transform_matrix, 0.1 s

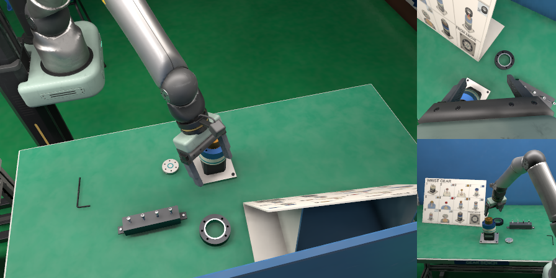R 393 -527 138, 23 -34 -91, -83 -56 0, 93. Camera 291 -962 827, 13 60 -79, 97 -23 -2
matrix: 0.515 -0.825 0.230 0.393 -0.753 -0.564 -0.339 -0.527 0.410 0.001 -0.912 0.138; gripper: 0.093

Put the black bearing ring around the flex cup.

matrix: 0.507 -0.829 0.234 0.384 -0.751 -0.559 -0.352 -0.570 0.422 0.003 -0.906 0.105
